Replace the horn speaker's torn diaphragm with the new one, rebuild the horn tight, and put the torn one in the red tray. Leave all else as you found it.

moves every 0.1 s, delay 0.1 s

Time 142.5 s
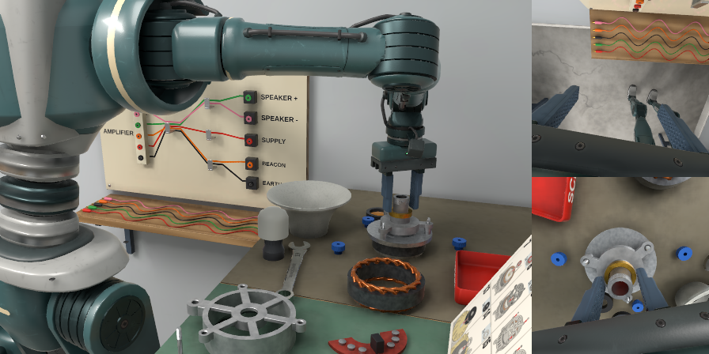C519 R561602499500600500403500477044e542521430 L385562602500600501586500449110e425539546

R500500500500500500479
hold
hold
hold
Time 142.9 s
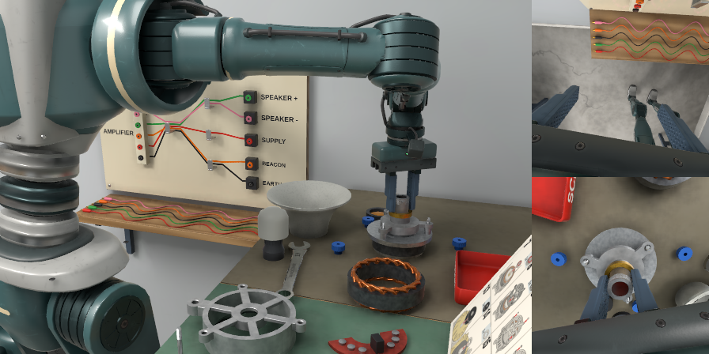C519 R561602499500600500403500477029e542521430 L386562602500600501586500449110e425539546

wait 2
R500491500500500499492
R500480500
R500465501500499500500
R498456504500498501500
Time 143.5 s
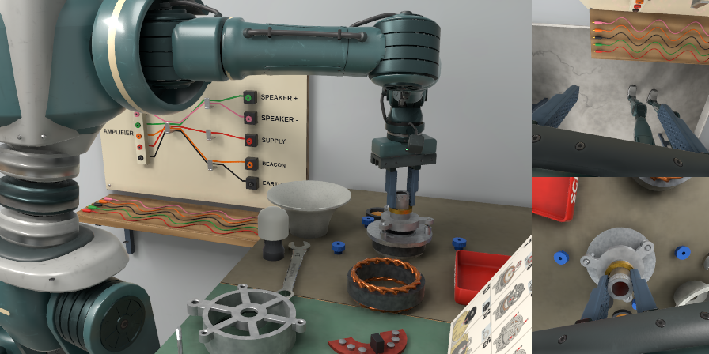C519 R561598499501600500403501477029e542521429 L386562602500600501586500449110e425539546

R493459519500497500500
R486470536500496500500
R481487548500495500500
R479499553500495500500e501496550
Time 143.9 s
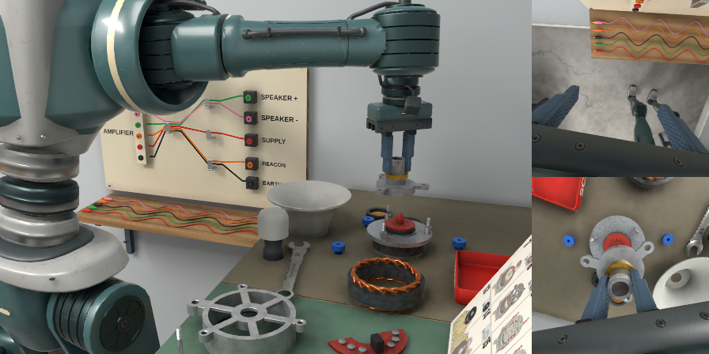C519 R558583505500600500404500473029e542517433 L386562602500600501586500449110e425539546

R479507553500495500500e498499552
R479507554500495500500e493499552
R479507554501496500500
R479505554501496499500
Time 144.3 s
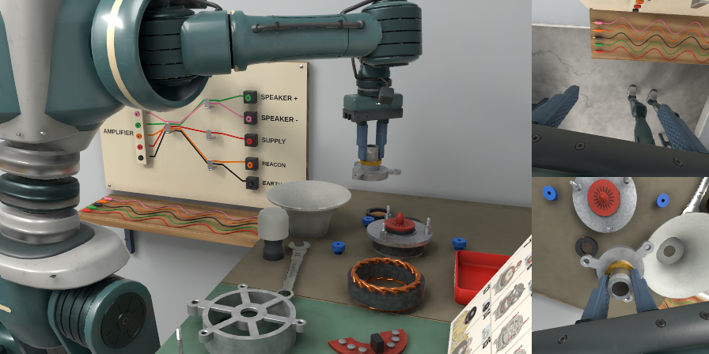C519 R549584528500600499406499466029e541516455 L386562602500600501586500449110e425539546

R478504554501495500500
R478508553500495500500
R482519547500495500500
R485531540500495499500
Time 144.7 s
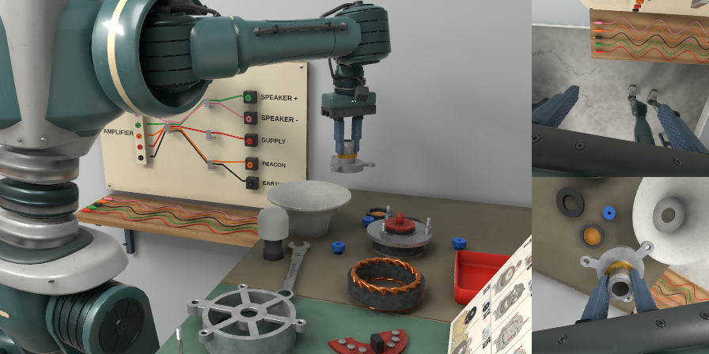C519 R541587550500600500408500460029e534519476 L386562602500600501586500449110e425540546

R492544523500496499500
R497549508501496500500
R501545499501496500500
R502534498500496500500
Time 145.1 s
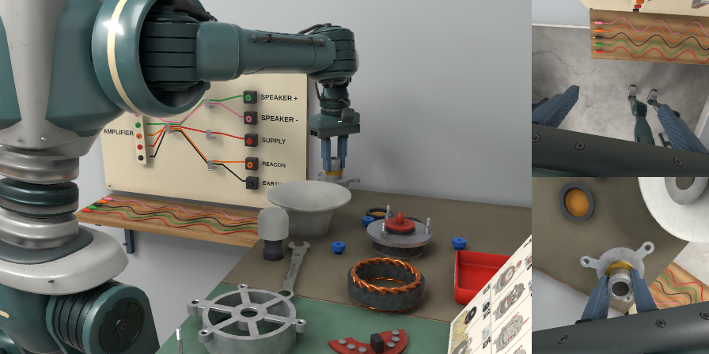C519 R536603561500600500411500455029e525529490 L385562602500600501586500449110e425540546

R500521500
R500511500
R500504500
hold
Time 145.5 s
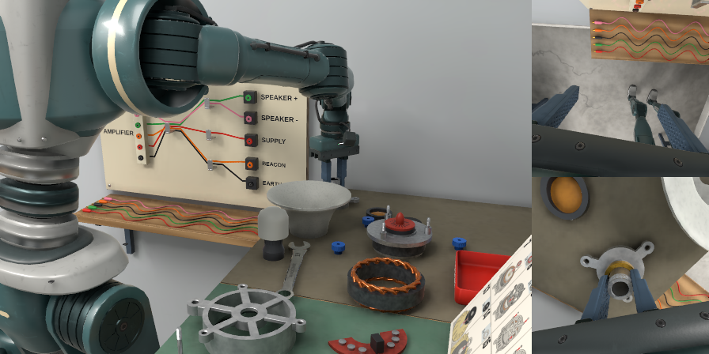C519 R536613561500600500413500451029e522535491 L386562602500600501586500449110e425540546

hold
hold
R500500500
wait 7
R500500500500500500515
hold
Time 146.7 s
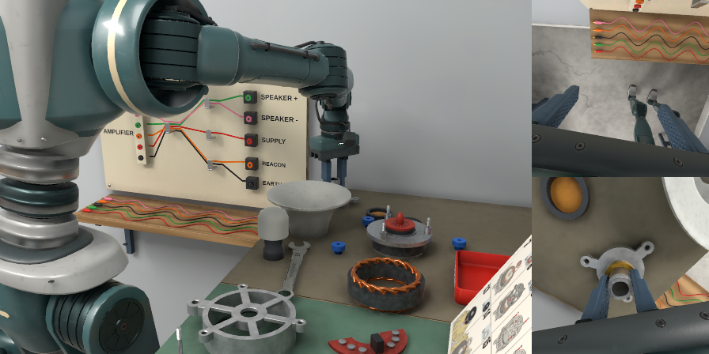C519 R536613561500600500412500452029e522535492 L386562602500600501586500449110e425540546

hold
hold
R500497500
R500484500
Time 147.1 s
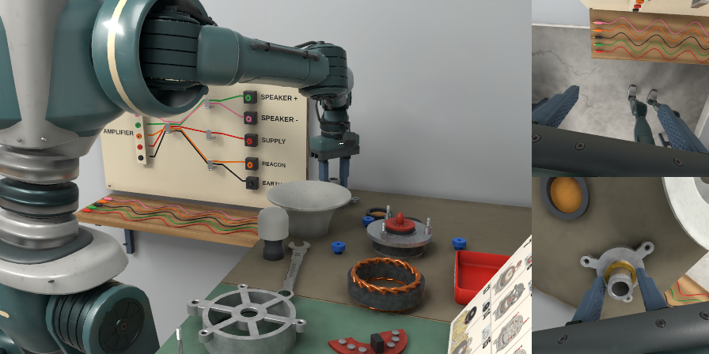C519 R536613561500600500412500452044e522535491 L386562602500600501586500449110e425540546

R501468498500500499484
R502455496
R504453489
R510465474
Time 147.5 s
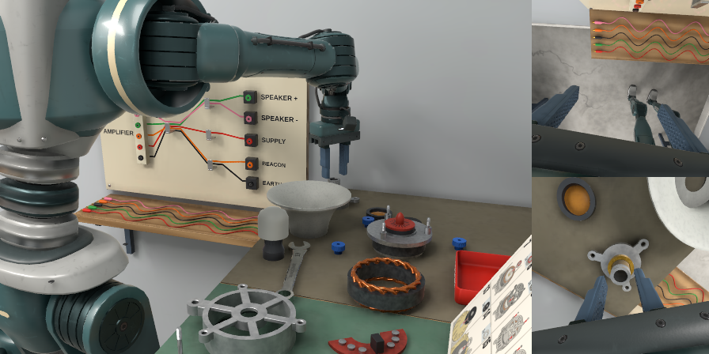C519 R536602560501600500413501452034e526528489 L386562602500600501586500449110e425540546

R516484459
R521499450
R521506449
R521508448
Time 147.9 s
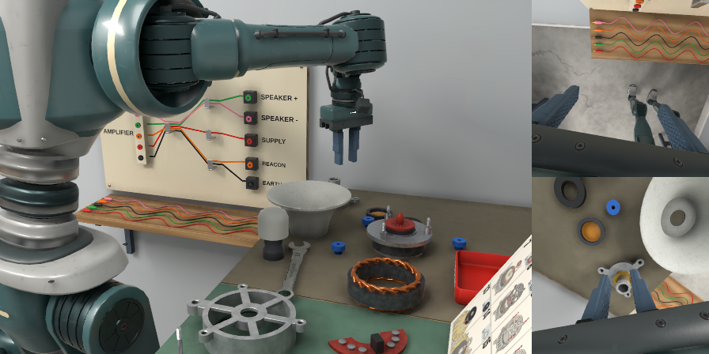C519 R542593546501600500413501452028e536522473 L386562602500600501586500449110e425540546

R520509449
R520509449
R520509449
R520508448
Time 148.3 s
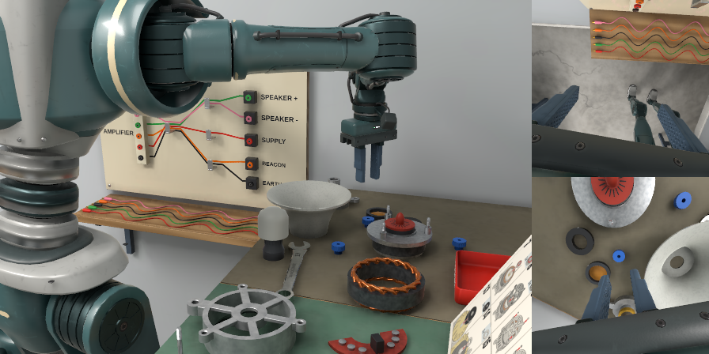C519 R551597525501600500413501452028e542522453 L386562602500600501586500449110e425540546

R519508450
R518509453
R516509462
R509506479
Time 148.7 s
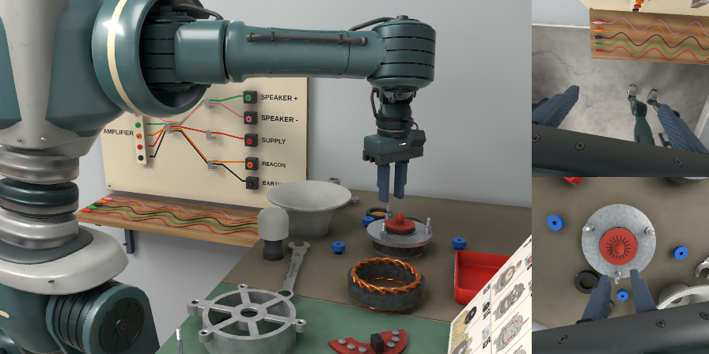C519 R559600504501600500412501452028e542523434 L386562602500600501586500449110e425540546

R503502493
hold
hold
R500511500
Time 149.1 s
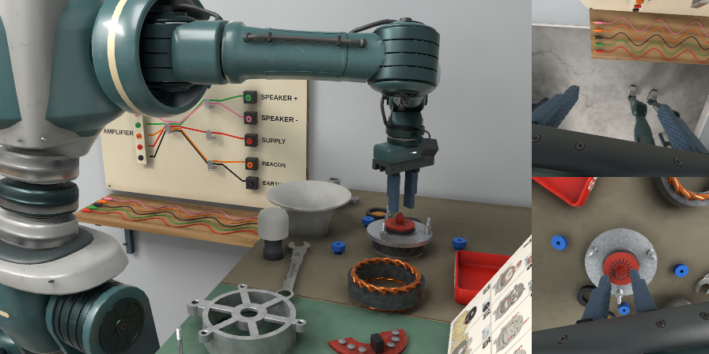C519 R561601498501600500413501451028e542523430 L385562602500600501586500449110e425540546

R500520500e501502507
R500519500
R500509501
hold
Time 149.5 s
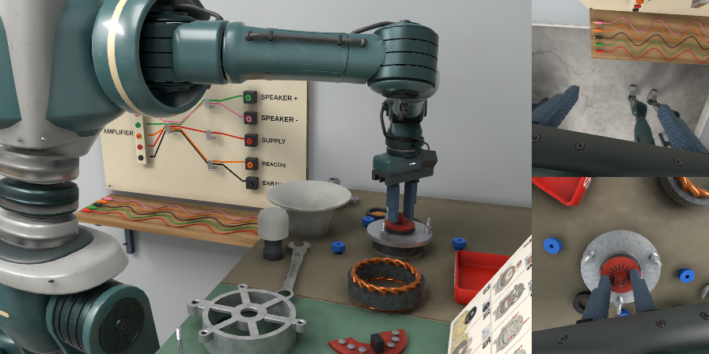C519 R561607498501600500413500452028e542524432 L386562602500600501586500449110e425539546

hold
hold
R500500500500500501483
hold
